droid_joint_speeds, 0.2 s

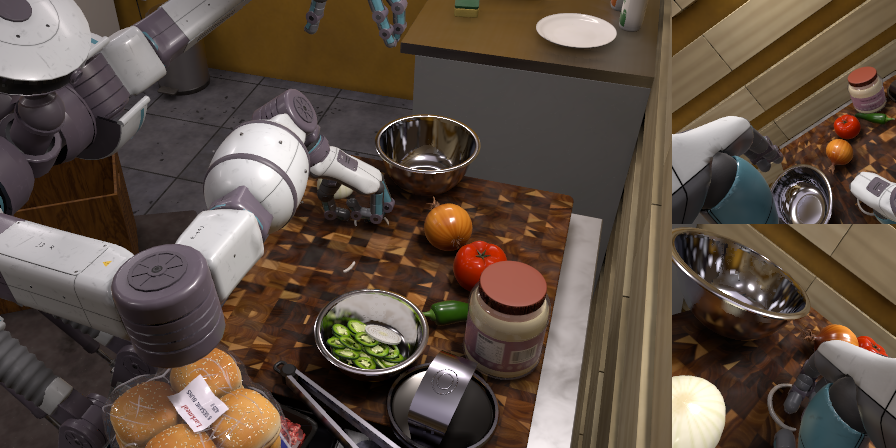R joints 133 14 -91 113 -120 88 -90, 640 194 40, 0 0 -100, 98 19 -1, 10, tips 24 37 133, 26 80 135, 8 54 93. L joints 155 66 -71 117 92 -101 50, 597 303 363, 0 0 -100, -100 0 0, 119, tips 21 14 152, 30 -130 154, 6 -130 154. Torso joints 279. Camera 985 -808 920, -28 72 -64, 94 34 -2

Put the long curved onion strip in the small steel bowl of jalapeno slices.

[-0.03, 0.00, -0.03, 0.01, -0.04, -0.01, 0.02, 0.92, 0.000, 0.000, 0.000, 0.000, 0.000, 0.000, 0.000, 0.000, 0.000, 0.00, 0.00, 0.00, 0.00, 0.00, 0.00, 0.00, 0.00, 0.000, 0.000, 0.000, 0.000, 0.000, 0.000, 0.000, 0.000, 0.000, 0.000]
